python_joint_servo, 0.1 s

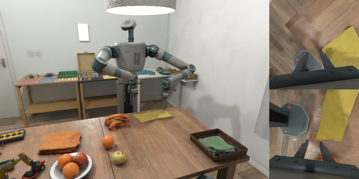R joints 85 21 -122 129 64 -68 19, 385 -74 97, 0 0 -100, 100 8 0, 50. L joints 49 55 -90 128 52 -79 136, 366 262 22, -4 0 -100, 86 -51 -3, 50. Torso joints 782. Base. Camera 1727 -478 712, -91 28 -32, 30 96 0
right.servo_j([1.492, 0.368, -2.121, 2.245, 1.117, -1.179, 0.335])
right.gripper.move(0.050)
left.servo_j([0.849, 0.965, -1.568, 2.234, 0.909, -1.381, 2.368])
left.gripper.move(0.050)
torso.move(0.782)
base.move(0.000, 0.000, 0.000)

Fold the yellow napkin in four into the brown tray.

left.servo_j([0.857, 0.989, -1.567, 2.292, 0.878, -1.400, 2.365])
